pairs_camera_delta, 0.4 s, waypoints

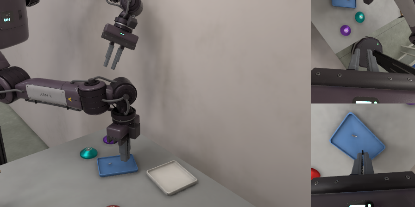R -92 159 791, -1 92 40, 41 -36 84, 3. L -153 -131 877, -36 93 11, -89 -30 -35, 15. Camera 514, 6 -91 -41

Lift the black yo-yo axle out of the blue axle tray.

R: position x=-14 y=-32 z=+9 rotation rx=-7.2 ry=-31.5 rz=-25.7 grip=-3 | L: position x=+0 y=+0 z=+0
